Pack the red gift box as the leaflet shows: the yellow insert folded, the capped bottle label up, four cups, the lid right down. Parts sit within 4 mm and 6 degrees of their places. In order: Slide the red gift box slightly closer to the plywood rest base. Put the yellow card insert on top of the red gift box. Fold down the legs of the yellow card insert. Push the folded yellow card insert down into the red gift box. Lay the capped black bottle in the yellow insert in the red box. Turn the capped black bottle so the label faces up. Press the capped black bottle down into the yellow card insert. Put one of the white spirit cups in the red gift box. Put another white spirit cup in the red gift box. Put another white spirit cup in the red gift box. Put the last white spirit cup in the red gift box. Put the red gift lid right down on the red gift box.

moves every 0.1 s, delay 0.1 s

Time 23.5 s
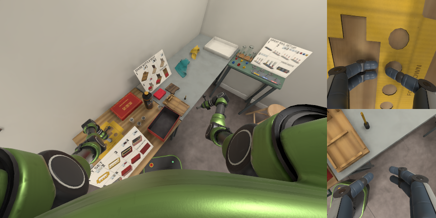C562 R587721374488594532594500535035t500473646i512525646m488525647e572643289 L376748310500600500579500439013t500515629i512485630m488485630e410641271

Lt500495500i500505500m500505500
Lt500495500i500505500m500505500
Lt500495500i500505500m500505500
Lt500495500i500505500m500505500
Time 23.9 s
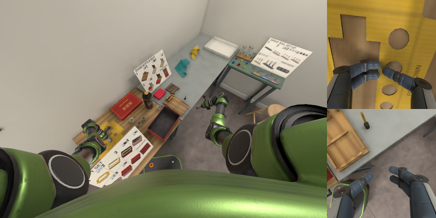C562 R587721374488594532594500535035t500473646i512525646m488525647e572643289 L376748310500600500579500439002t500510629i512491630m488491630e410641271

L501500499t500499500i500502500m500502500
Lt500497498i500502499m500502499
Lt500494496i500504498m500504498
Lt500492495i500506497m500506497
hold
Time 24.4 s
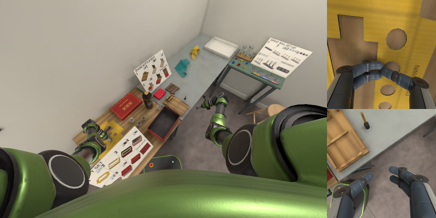C562 R587721374488594532594500535035t500473646i512525646m488525647e572643289 L376748310500600500579500439000t500506628i512494630m488494630e410641271

L500499499
Lt500495497i500504498m500504498
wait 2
L500496499t500495497i500504498m500504498
L500494499
L499494500t500501499i500499499m500499499
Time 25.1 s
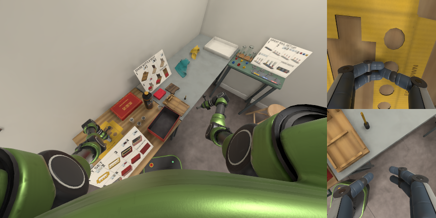C562 R587721374488594532594500535035t500473646i512525646m488525647e572643289 L376748310500600500579500439000t500503627i512496629m488496629e410641271

L498496501t500512502i500489501m500489501
L496498503t500517502i500484501m500484501
L496499503
Lt500512501i500489501m500489501
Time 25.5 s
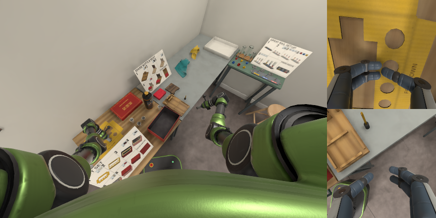C562 R587721374488594532594500535035t500473646i512525646m488525647e572643289 L375746310500600500579500439006t500512628i512489630m488489630e410641270

hold
hold
L500499499t500501500
hold
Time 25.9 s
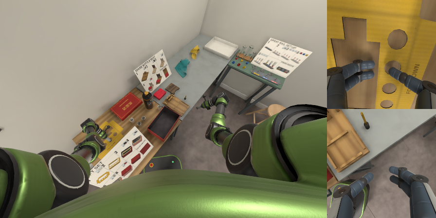C562 R587721374488594532594500535035t500473646i512525646m488525647e572643289 L375746311500600500579500439028t500523630i512478631m488478631e409640271

hold
L500499499
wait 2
L500500499
L500502499500499501500
L500503499
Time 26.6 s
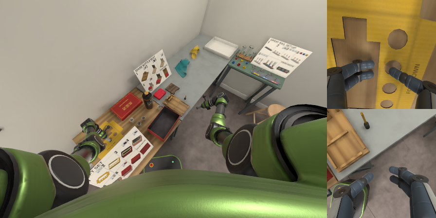C562 R587721374488594532594500535035t500473646i512525646m488525647e572643289 L374747311500600500579500439028t500523630i512478631m488478631e409640272

hold
hold
L501500499501500500500
hold
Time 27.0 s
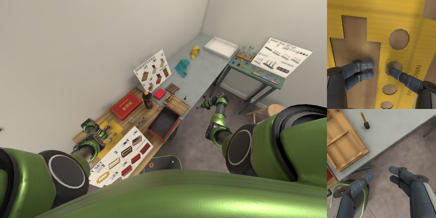C562 R587721374488594532594500535035t500473646i512525646m488525647e572643289 L374747311499600500580500440028t500523630i512478631m488478631e409639272

hold
hold
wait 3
L500501499
L500502499
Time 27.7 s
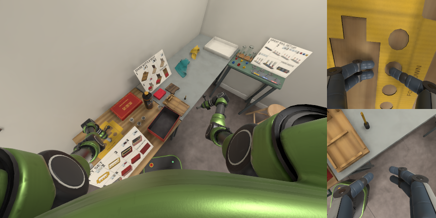C562 R587721374488594532594500535035t500473646i512525646m488525647e572643289 L374748311500600500580501440028t500523630i512478631m488478631e409640272

L500502499
hold
hold
hold
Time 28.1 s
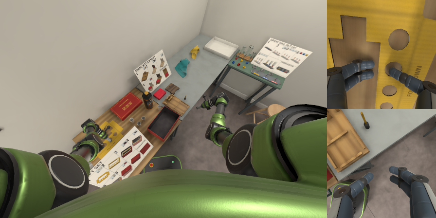C562 R586721374488594532594500535035t500473646i512525646m488525647e572643289 L374748311500600500580500440027t500523629i512478631m488478631e408639273

hold
Lt500496501i500505500m500505500
hold
Li500505500m500505500
L500500499t500496501i500505500m500505500
Lt500496500i500505500m500505500
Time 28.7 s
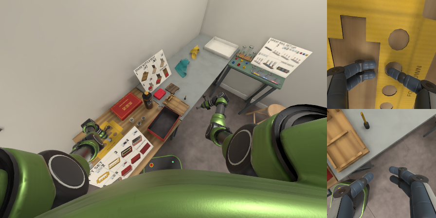C562 R586721374488594532594500535035t500473646i512525646m488525647e572643289 L374748311500600500580500440020t500519629i512482631m488482631e408639273

Lt500495500i500505500m500505500
Lt500495500i500505500m500505500
Lt500496500i500505500m500505500
Lt500496501i500505500m500505500
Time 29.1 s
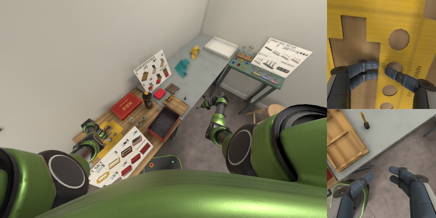C562 R587721374488594532594500535035t500473646i512525646m488525647e572643289 L374748311500600500580500440011t500515629i512487631m488487631e408639273

Lt500496501i500505500m500505500
Lt500500501i500502500m500502500
Lt500498498i500502498m500502498
Lt500495495i500505496m500505496
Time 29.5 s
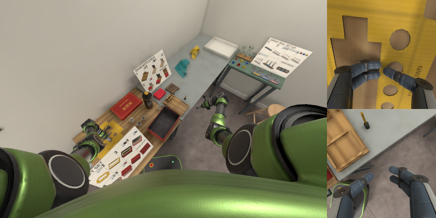C562 R586721374488594532594500535035t500473646i512525646m488525647e572643289 L374748311500600500580501440004t500512630i512491632m488491632e408639272

Lt500492494i500506495m500506495
Lt500492495i500506496m500506496
hold
Li500506497m500506497
hold
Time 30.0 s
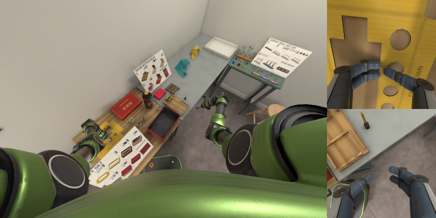C562 R587721374488594532594500535035t500473646i512525646m488525647e572643289 L374748311500600500580501440005t500512629i512491631m488491631e408639272

hold
R488495487497500497500t500492500i500509500m500508500 L500494499
R475491475494501494500t500483500i500517500m500517500 L500488499
R461486461491502492500t500476500i500524500m500524500 L500481498
R455482454490504492500t500473500i500527500m500528500 L500474499502500502500
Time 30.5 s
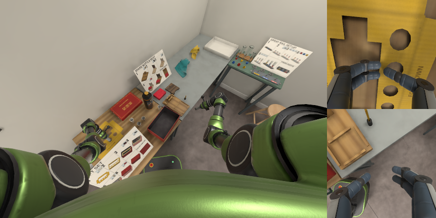C562 R582719369492596528594498534055t500463646i512535647m488535647e569645285 L374746311499600500580501440005t500512629i512491631m488491631e409640271

R454481453490505493500t500476500i500529500m500527500 L502465499505499505500
R457483456491505494500t500476500i500523500m500526499 L504456501509499508500
R459484457491505495500 L511452509510497509500
R457483455491505496500t500489499i500509499 L520455524509493506500
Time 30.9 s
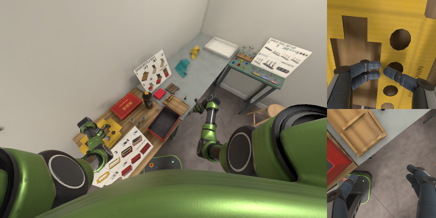C562 R568714355501598517595494530118t500433646i512567647m488568647e559651270 L375735312494600506580509441005t500512629i512491631m488491631e419646262

R454482452491505496500 L529461539507490502500
R452481450492504497500 L534468549505489498500
R451481448493503498500 L536470553504489497500
R451481447494503499500 L537470553504490496500
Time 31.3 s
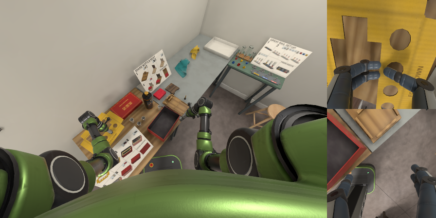C562 R552708340507599508596492525126t500426645i512573646m488573646e553653256 L383722324490599513585515450005t500512629i512491631m488491631e426649258

R451482447494502500500 L538467550504492497500
R452482447495501501500 L540466548504494497500
R452483447496500502500 L541464546504495498500
R452482447497499503500 L543463543504497497500
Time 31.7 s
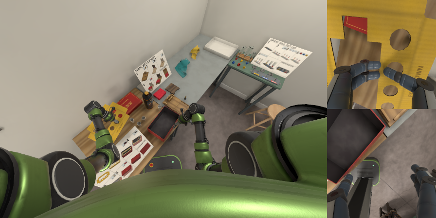C562 R536702323508600502597492524126t500426645i512573646m488573646e553652242 L396712341491598516590514459005t500512629i512491631m488491631e428648264

R452482447498498504500 L545463540504498497500
R453481446499497504500 L548463538504499497500
R457481448500496505500 L550464534504500497500
R463482452500496506500 L553464532505501497500
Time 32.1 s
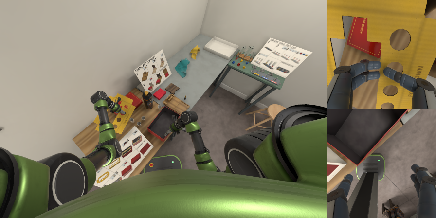C562 R522696308506600500597495525126t500426645i512573646m488573646e558650229 L409701353493598519591514462005t500512629i512491631m488491631e430646269

R472486462 L555465528505502497500
R483491476500498504500 L558467525504504497500
L560469522503505496500
R498499496 L561470520503505496500
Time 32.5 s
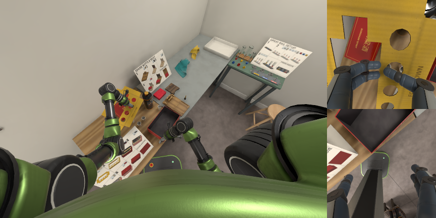C562 R511691295501600500596499529126t500426645i512573646m488573646e567647224 L427690363496597524591513461005t500512629i512491631m488491631e434645274

L563473516503506496500
L565476512502506496500
L567479507501507496500
L568482503500507496500
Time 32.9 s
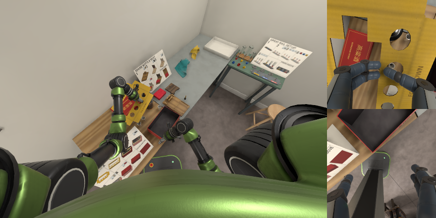C562 R511691294500600500596500529126t500426645i512573646m488573646e567647223 L447681369502596526589511455005t500512629i512491631m488491631e439644278

L569488499500507496500
L570493495499506496500
L569501491497506496500
L567509486495505497500
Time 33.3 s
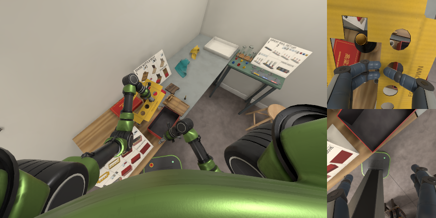C562 R510691294500600500596500529126t500426645i512573646m488573646e567647223 L473676369508596525585506448005t500512629i512491631m488491631e445642281

L563518481494505499500
L558528476493504500500
L552536471492503502500
L545543467491502503500
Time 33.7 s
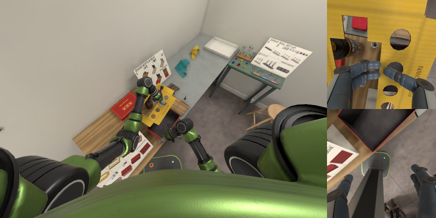C562 R510691294500600500596500529126t500426645i512573646m488573646e567647223 L494683363510598518582502443005t500512629i512491631m488491631e452642281

L538547465490501504500
L531550463490500505500
L525549463491500506500
L519544464493500506500
